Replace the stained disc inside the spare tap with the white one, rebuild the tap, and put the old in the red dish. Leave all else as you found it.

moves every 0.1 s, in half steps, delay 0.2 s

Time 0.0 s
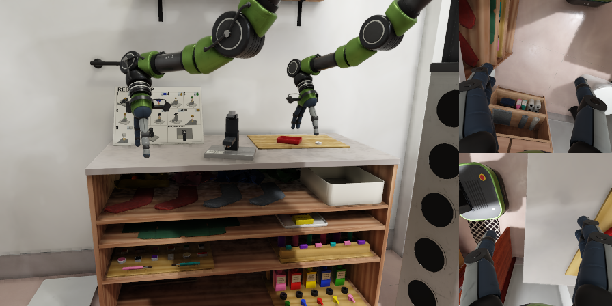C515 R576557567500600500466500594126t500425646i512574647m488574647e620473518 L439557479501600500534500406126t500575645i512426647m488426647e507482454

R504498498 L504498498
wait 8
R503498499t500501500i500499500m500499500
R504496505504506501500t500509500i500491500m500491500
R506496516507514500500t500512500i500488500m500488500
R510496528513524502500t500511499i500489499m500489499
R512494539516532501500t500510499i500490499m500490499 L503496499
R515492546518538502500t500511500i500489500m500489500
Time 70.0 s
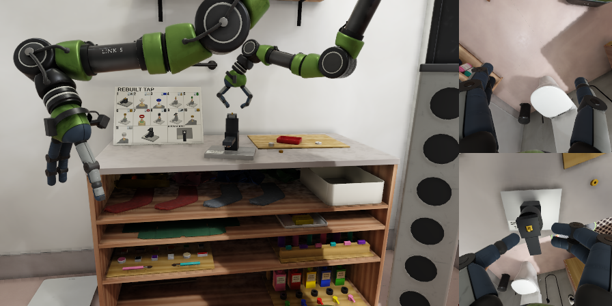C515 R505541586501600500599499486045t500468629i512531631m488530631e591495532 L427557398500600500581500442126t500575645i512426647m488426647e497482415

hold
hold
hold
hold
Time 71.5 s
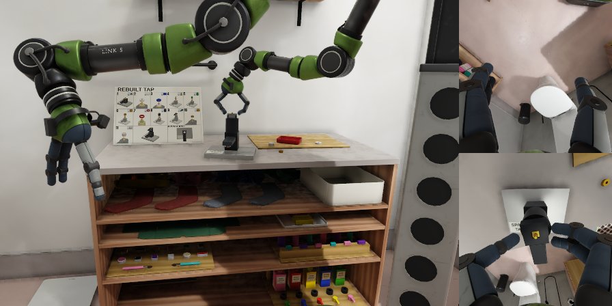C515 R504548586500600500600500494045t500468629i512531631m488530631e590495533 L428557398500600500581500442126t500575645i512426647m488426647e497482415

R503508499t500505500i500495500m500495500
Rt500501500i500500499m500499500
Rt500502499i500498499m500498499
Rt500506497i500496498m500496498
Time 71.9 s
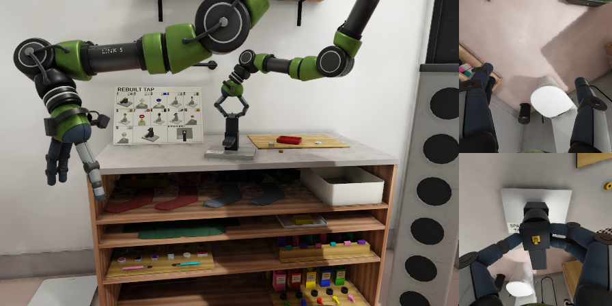C515 R504550586500600500600500496037t500472629i512527631m488527631e590495533 L428557398500600500581500442126t500575645i512426647m488426647e497482415

R503498499t500508496i500494498m500494498
R504492501
R504482501t500507497i500494498m500493498
R503470502t500507498i500494499
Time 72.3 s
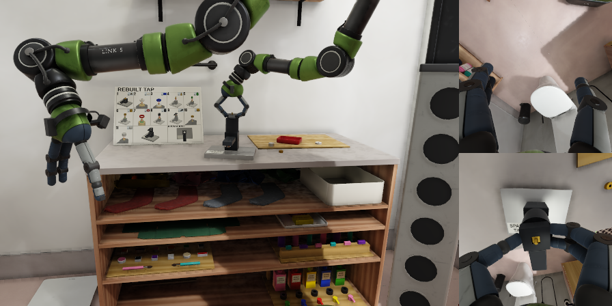C515 R504550586500600500600500496035t500474628i512526630m488526630e590495533 L427557398500600500581500442126t500575645i512426647m488426647e497482415

R502458501
R502456501
R503462499
R503476499
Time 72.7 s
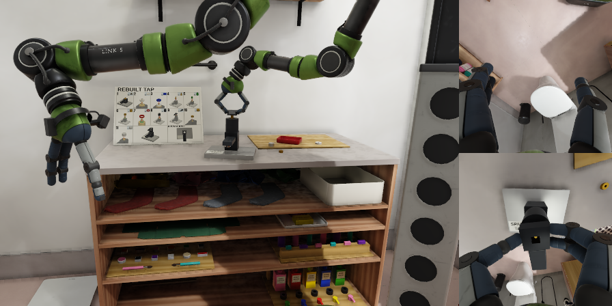C515 R504544586500600500600500496035t500474628i512526630m488526630e590495533 L428557398500600500581500442126t500575645i512426647m488426647e497482415

hold
hold
hold
hold
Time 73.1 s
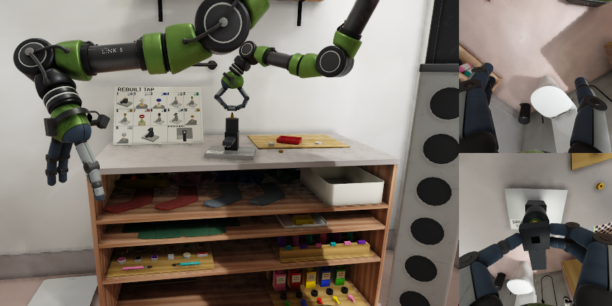C515 R504541586500600500600500496035t500474628i512526630m488526630e590495533 L428557398500600500581500442126t500575645i512426647m488426647e497482415

R508488503500498500500
R517482507500496500500
R543492521500490500500
R572514536500486500500
R598538548500480500500
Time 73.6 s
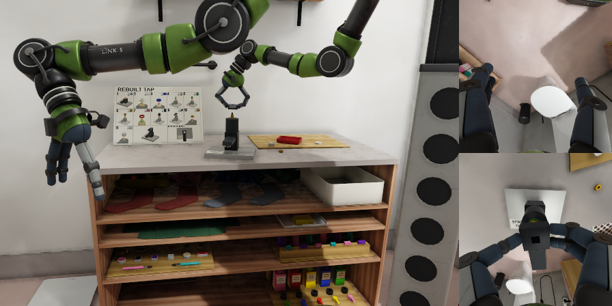C515 R506540587500600500600500498035t500474628i512526630m488526630e591495533 L427557398501600500581500442126t500575645i512426647m488426647e497482415

R611554554500478500500
R616564553500476500500
R618566549500476500500
R621568541500474500500
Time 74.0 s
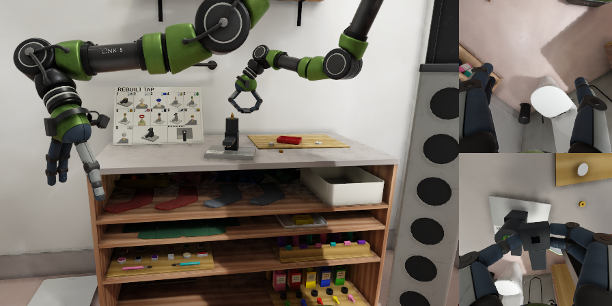C515 R525549597500600500599500512035t500474628i512526630m488526630e599497534 L428557398500600500581500442126t500575645i512426647m488426647e497482415

R625568532500474500500
R627568521500474500500
R627568512500476500500
R629568501500476500500
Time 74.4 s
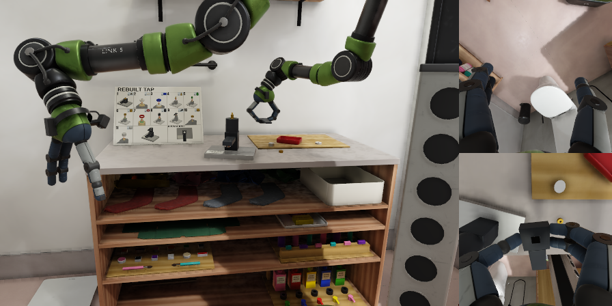C515 R543559602500600500597500525035t500474628i512526630m488526630e606499533 L428557398500600500581500442126t500575645i512426647m488426647e497482415

R627568493500476500500
R627568485498474499500
R624566483499476497500
R612566483501478498500
